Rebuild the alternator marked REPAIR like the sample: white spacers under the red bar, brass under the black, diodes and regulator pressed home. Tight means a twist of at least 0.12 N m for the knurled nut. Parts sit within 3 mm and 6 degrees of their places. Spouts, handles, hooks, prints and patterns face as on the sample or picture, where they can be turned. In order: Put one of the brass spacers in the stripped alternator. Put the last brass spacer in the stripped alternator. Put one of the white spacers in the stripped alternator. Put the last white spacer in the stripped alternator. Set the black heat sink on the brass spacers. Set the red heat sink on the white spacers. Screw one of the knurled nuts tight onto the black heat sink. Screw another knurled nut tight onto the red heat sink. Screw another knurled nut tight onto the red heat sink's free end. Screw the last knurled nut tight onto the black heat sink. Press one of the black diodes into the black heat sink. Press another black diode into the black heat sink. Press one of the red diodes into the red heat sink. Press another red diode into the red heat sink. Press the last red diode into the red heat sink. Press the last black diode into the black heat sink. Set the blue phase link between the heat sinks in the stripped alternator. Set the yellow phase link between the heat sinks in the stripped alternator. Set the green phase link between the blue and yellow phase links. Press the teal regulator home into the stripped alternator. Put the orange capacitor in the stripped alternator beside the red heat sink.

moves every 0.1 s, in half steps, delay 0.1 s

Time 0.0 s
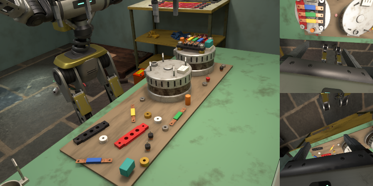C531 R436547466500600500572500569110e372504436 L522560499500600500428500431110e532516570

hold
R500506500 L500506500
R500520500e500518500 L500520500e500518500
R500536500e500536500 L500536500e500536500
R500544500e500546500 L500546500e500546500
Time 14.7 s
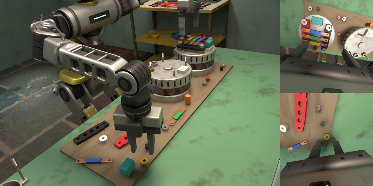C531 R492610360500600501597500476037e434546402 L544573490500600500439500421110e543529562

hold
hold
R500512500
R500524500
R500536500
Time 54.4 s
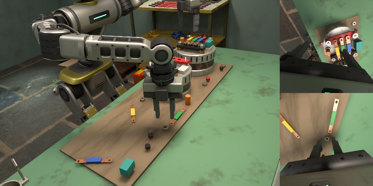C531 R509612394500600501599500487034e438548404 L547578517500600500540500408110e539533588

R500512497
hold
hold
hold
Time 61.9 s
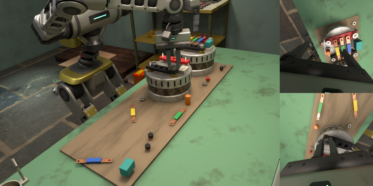C531 R521588435501600500404501527018e451517424 L547578517500600500540500408110e539533588

R499504502500610500500
R500504500500610500500
R500504500501602498500
R500504500501564498500
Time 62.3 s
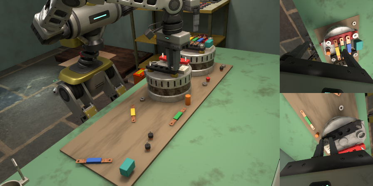C531 R521588435500600499453501588018e452513427 L547578517500600500540500408110e539533588

R500504500500524500500
hold
hold
R500504500500500500510
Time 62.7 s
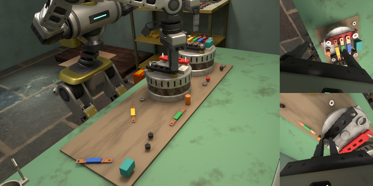C531 R521588435501600500471501596018e452512428 L547578517500600500540500408110e539533588

R500504500500500500508
hold
R502498501
R503496500500494500500
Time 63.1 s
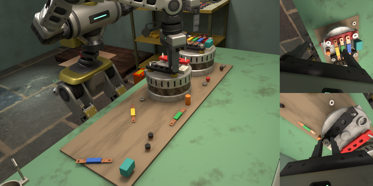C531 R521588435501600500471501596026e452512428 L547578517500600500540500408110e539533588

R503498500500456500500
R500500500500416500500
R500500500500398500500
R500500500500394500500
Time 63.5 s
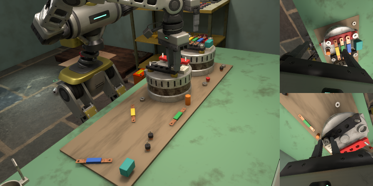C531 R521588435501600500434501576026e452515425 L547578517500600500540500408110e539533588

R500500500500394500500
R500500500500394500500
R500500500500394500500
R500500500500394500500e499514492
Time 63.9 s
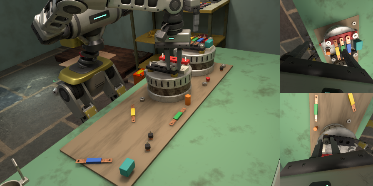C531 R521588435500600501400500496026e451520421 L547578517500600500540500408110e539533588

R500500500500394500500
R500500500500392500500
R500500500500392500500
R500500500500394500500
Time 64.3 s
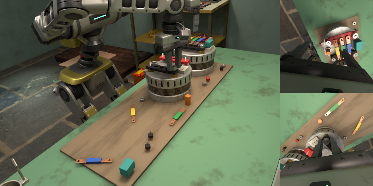C531 R521588435500600501433500426026e452524419 L547578517500600500540500408110e539534588

R500500500500394500500
R500500500500394500500
R500500500500394500500e497508495
R500502500500394500500
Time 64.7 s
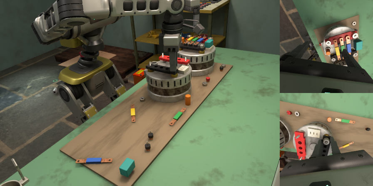C531 R521588435499600500496500400026e452527418 L547578517500600500540500408110e539534588

R500500500500394500500
R500500500500394500500
R500500500501394498500
R500502500500392500500
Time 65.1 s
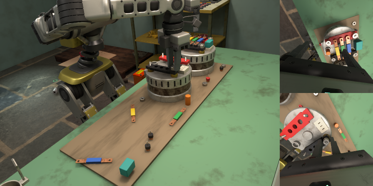C531 R521588435499600500568500427026e452530417 L547578517500600500540500408110e539533588

R500500500500392500500
R500500500500394500500e500506497
R498500499500394500500
R500500500500394500500
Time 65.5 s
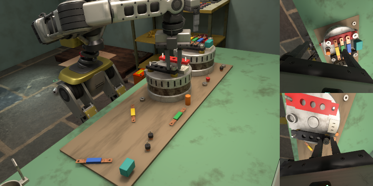C531 R521588435500600500600500498026e452532416 L547578517500600500540500408110e539533588

R500500500500394500500
R500500500500394500500
R500500500500394500500
R502500501500394500500
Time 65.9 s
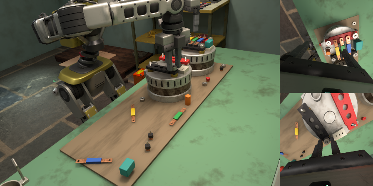C531 R521588435500600500571500570026e452535415 L547578517500600500540500408110e539533588

R501500498500394500500e500502500
R500500500500400500500
R500500500500436500500
hold
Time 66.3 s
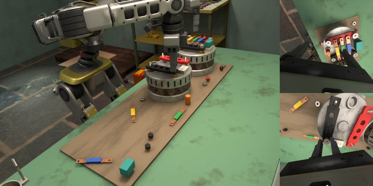C531 R521588435500600500506500600026e452536415 L547578517500600500540500408110e539534588

hold
R500500500500500500488
hold
hold
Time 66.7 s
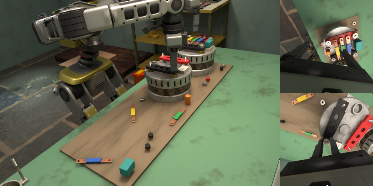C531 R521588435500600500501500600019e452536415 L547578517500600500540500408110e539533588

hold
R500500500498502499493
hold
R498500499500500500504
hold
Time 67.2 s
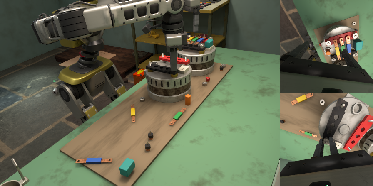C531 R521588435501600500502500600019e452536415 L547578517500600500540500408110e539533588

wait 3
R500500500499544502500
R498500499499588502500
R498500499500604500500
R498500499500606500500
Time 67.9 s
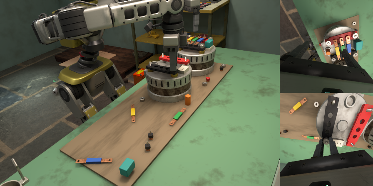C531 R521588435500600500542500591019e452535415 L547578517500600500540500408110e539533588

R500500500500608500500
R500500500500606500500e501484506
R500500500500606500500
R500500500500606500500
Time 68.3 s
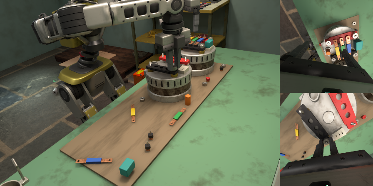C531 R521588435500600500594500534019e452532416 L547578517500600500540500408110e539534588

R500500500500606500500
R500500500500606500500
R500500500500608500500
R500500500500608500500e501484506
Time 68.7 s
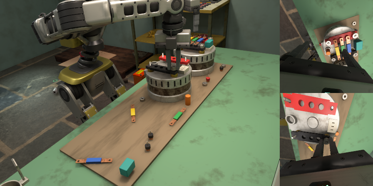C531 R521588435500600500590500456019e452531416 L547578517500600500540500408110e539534588

R500500500500606500500
R500500500500606500500
R500500500500606500500
R500500500500606500500
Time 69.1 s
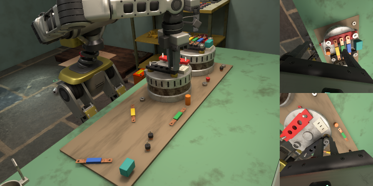C531 R521588435499600500531500405019e452528417 L547578517500600500540500408110e539533588

R500500500500606500500e498482509
R500500500501608498500
R501500498501608498500
R501500498500606500500
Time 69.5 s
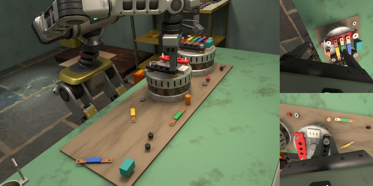C531 R521588435500600500454500411019e451524419 L547578517500600500540500408110e539534588

R501500498500606500500
R501500498500606500500
R501498498500606500500e500478513
R501498498501606498500
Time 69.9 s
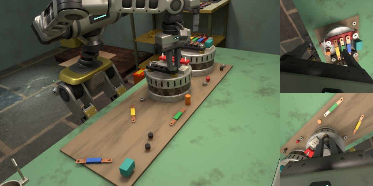C531 R521588435500600500404500470019e452521421 L547578517500600500540500408110e539534588

R501498498500606500500
R501498498500608500500
R501498498500608500500
R501498498500606500500
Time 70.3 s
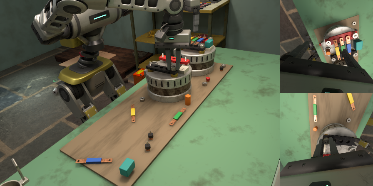C531 R521588435500600500412500548019e452517424 L547578517500600500540500408110e539533588

R500498500500606500500e502476523
R500498500500600500500
R500498500500562500500
R500498500500522500500
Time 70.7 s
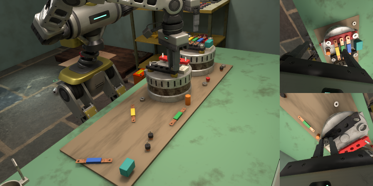C531 R521588435501600500467500594019e452513428 L547578517500600500540500408110e539534588

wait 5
R500496500
hold
hold
R500496500500500500510
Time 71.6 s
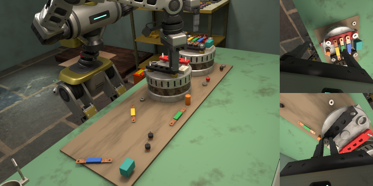C531 R521588435501600500471500596019e452513428 L547578517500600500540500408110e539534588

R500496500500500500507
hold
hold
R500502500500476500500
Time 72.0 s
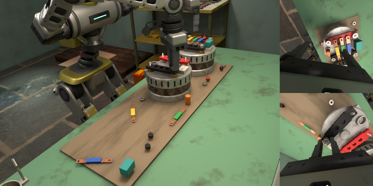C531 R521587435501600500471500596026e452513428 L547578517500600500540500408110e539534588

R500502500500432500500
R498502499500402500500
R498500499500392500500
R499500502500390500500
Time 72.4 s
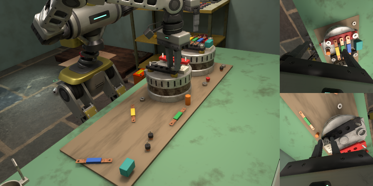C531 R521588435501600500427500568026e451516424 L547578517500600500540500408110e539534588

R500500500500390500500
R500500500498390499500
R500500500498390499500
R500500500500392500500
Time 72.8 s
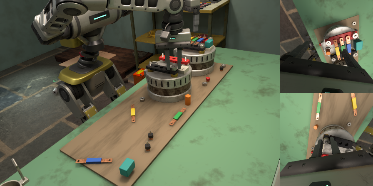C531 R521588435501600501400501492026e451521421 L547578517500600500540500408110e539534588

R500500500500392500500e502512494
R500500500500390500500
R500500500500390500500
R500500500500390500500
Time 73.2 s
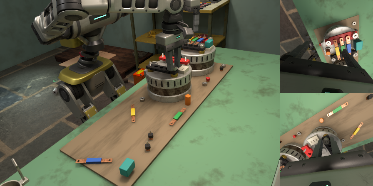C531 R521588435500600501438501422026e451524419 L547578517500600500540500408110e539534588

R500500500498390499500
R500500500500392500500
R500500500500392500500
R500502500500390500500e501510496
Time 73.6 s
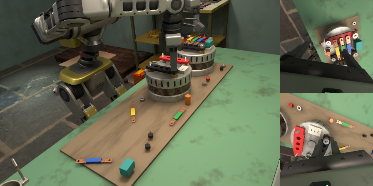C531 R521588435499600500514501401026e452528417 L547578517500600500540500408110e539534588

R500500500500390500500
R500500500500390500500
R500500500500390500500
R500500500500390500500
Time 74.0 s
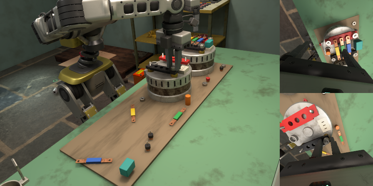C531 R521588435499600500582500443026e452531416 L547578517500600500540500408110e539533588

R500500500500392500500
R500500500500392500500e500506497
R500502500500390500500
R500500500500390500500
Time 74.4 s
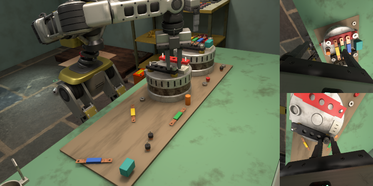C531 R521588435500600500598500520026e452533415 L547578517500600500540500408110e539533588

R500500500500390500500
R500500500500390500500
R500500500500390500500
R500500500500392500500
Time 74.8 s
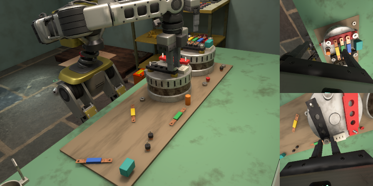C531 R521588435500600500552500586026e452536415 L547578517500600500540500408110e539533588

R500500500500392500500e500502500
R500500500500414500500
R500500500500458500500
R500500500
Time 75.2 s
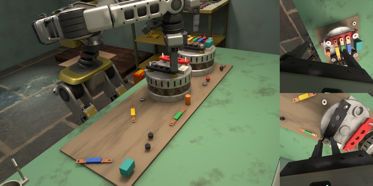C531 R521588435500600500485500599026e452536414 L547578517500600500540500408110e539534588

hold
R500500500498500499488
hold
R500500500
